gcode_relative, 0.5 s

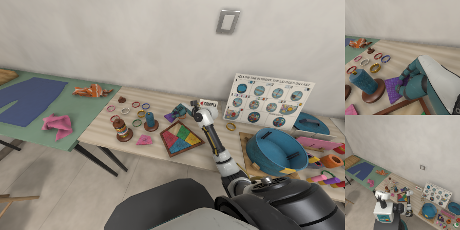R 528 -184 88, 17 78 -61, 98 -21 1, 4, tips 15 32 125, 16 59 126, 7 43 70, -10 40 62, -22 40 56. Base. Head -18 47. Camera 91 -29 621, 62 -21 -76, -31 -95 1

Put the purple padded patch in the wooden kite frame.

G91 G1 X-51.3 Y2.3 Z-31.0 A-6.4 B1.1 C9.1 S0.0
